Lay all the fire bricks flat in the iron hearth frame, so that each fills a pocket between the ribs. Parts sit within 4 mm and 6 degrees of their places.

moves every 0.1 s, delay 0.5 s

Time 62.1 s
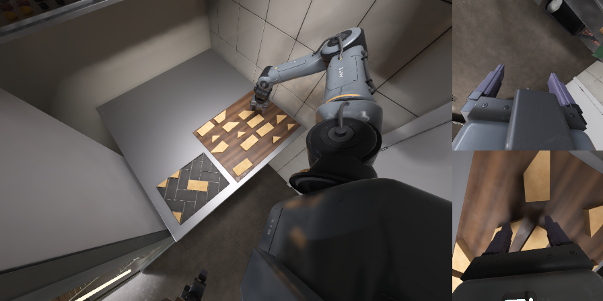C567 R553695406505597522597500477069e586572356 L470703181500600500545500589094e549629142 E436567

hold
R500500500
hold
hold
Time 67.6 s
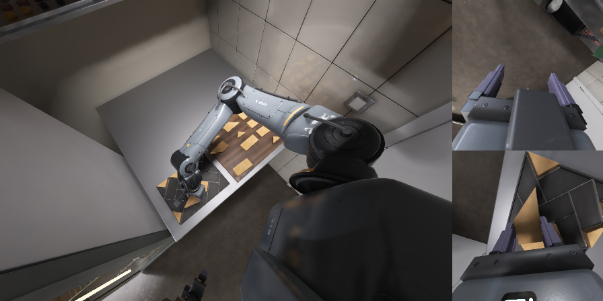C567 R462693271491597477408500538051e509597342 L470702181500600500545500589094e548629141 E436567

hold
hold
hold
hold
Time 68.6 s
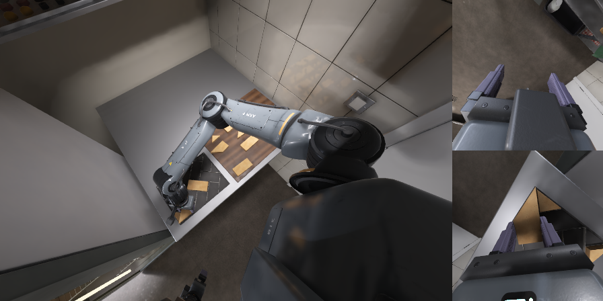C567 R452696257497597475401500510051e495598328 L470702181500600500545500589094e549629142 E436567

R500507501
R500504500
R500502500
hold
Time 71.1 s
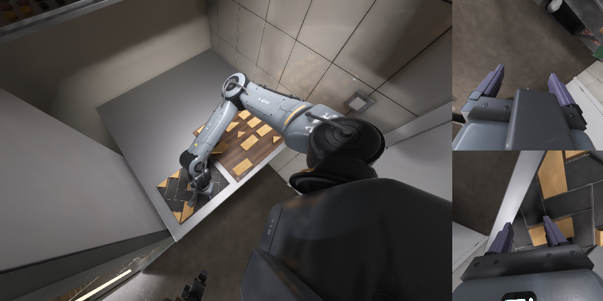C567 R476695276495598481403500526063e512596345 L470702181500600500545500589094e549629142 E436567

R550501541503509498500e563477509
R550500542503509499500e564474503
R550500541502509499500
R550500541502509498500
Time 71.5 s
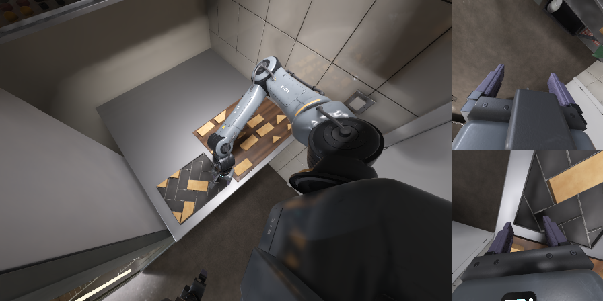C567 R498694294494599485408500539063e538591357 L470702181500600500545500589094e549629142 E436567

R550500541503509498500
R550500542503510498500
R551501542502510498500
R550501541502509498500
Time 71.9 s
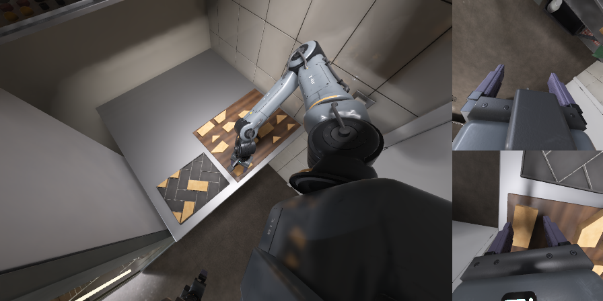C567 R521695311494599490415500552063e566582360 L470703181500600500545500589094e549629142 E436567

R550500541503509498500
R548500540503509498500e526484483
R545501537502509498500e519488486
R536501530501507499500e511492491
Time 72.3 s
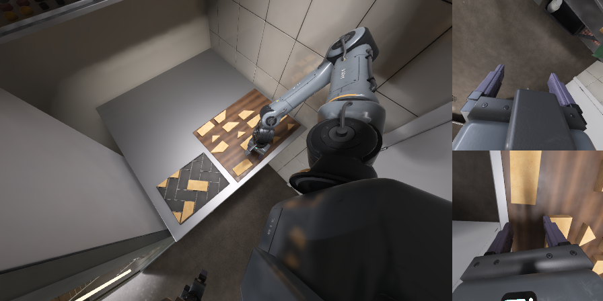C567 R543695329496600495423500564063e591570354 L470703181500600500545500589094e549629142 E436567

R527501522501505499500e507496494
R516501514501503499500
R508500506
R502500502
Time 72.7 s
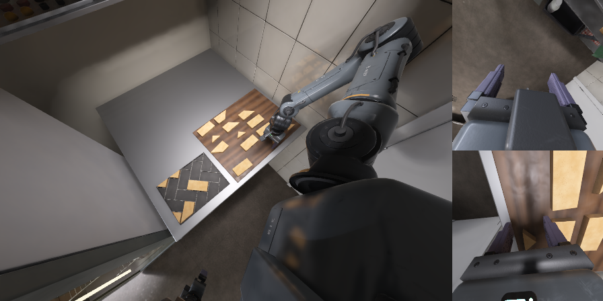C567 R563695345498600498431500573063e604561346 L470703181500600500545500589094e549629142 E436567

hold
hold
R500500500
hold
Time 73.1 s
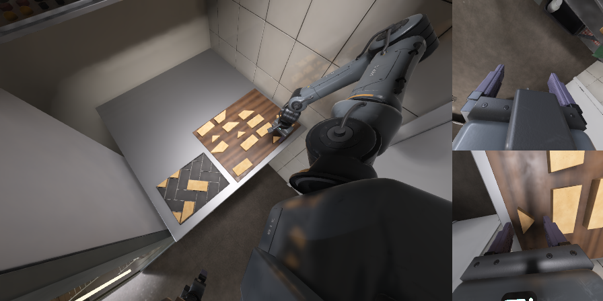C567 R576695355500600500438500578063e608558343 L470702181500600500545500589094e549629142 E436567

hold
R500507500500501500500
R500513499e487506510
R500516499
R500515500
R500509500
hold
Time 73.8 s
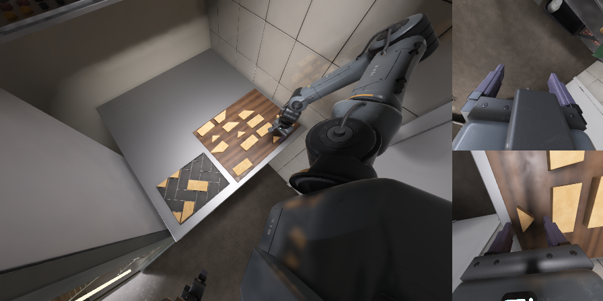C567 R576695355500600500438500578063e608558343 L470702181500600500545500589094e549629142 E436567

hold
hold
R499500500500500500463
hold
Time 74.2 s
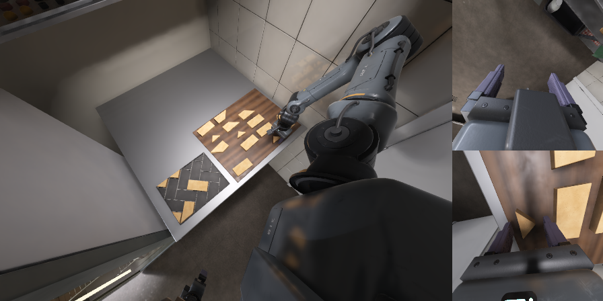C567 R576701355500600500438500579063e603561347 L470702181500600500545500589094e549629141 E436567

hold
hold
hold
hold
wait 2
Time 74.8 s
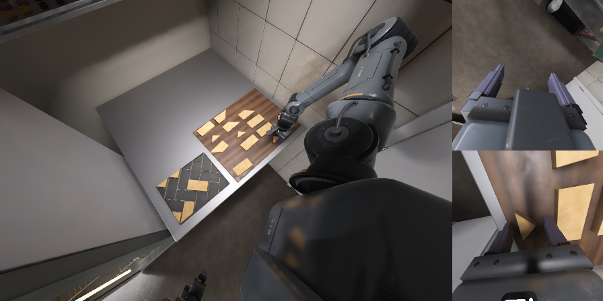C567 R576702355500600500438500579059e602562348 L470702181500600500545500589094e549629142 E436567

R500498500500500500493
R500496500
R500490500
R498483499500502500500
R492480498500507500500
R482482495500514500500
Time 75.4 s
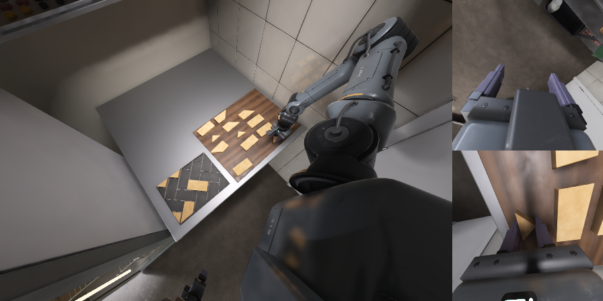C567 R576702355500600500438500579033e602562348 L470702181500600500545500589094e549629142 E436567

R470487492500523500500
R460494489500532500500
R454499487500537500500
R451500486500539500500
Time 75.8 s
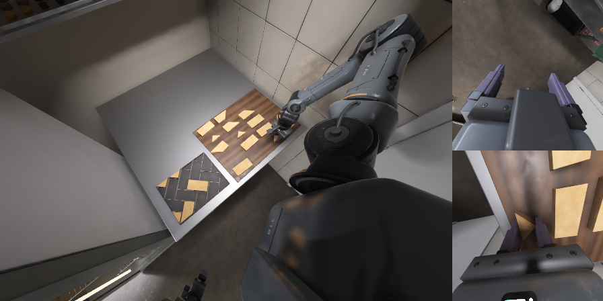C567 R575698355500600500439500579033e605559346 L470702181500600500545500589094e549629142 E436567

R449500486500541500500
R449500486500542500500
R449500486500541500500
R449500486500541500500
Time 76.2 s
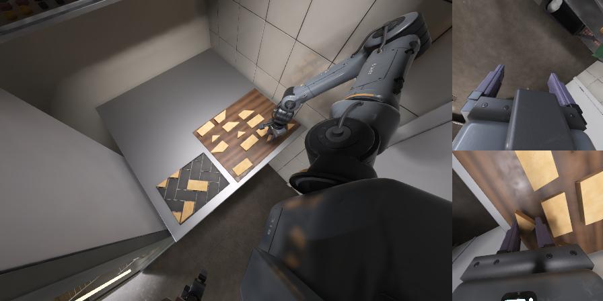C567 R563692352500600500469500595033e604559346 L470702181500600500545500589094e548629142 E436567

R449500486500542500500e455517514
R449500486500542500500
R449500487500541500500
R450500485499541500500
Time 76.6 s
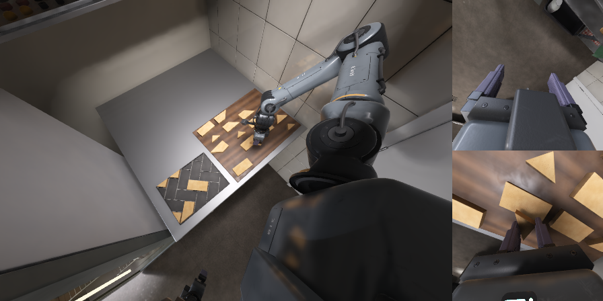C567 R541692346500600500529500596033e593568354 L470702181500600500545500589094e548629141 E436567

R449500485500542500500
R449500486500542500500
R450500486500542500500
R450501486500542500500e453513492
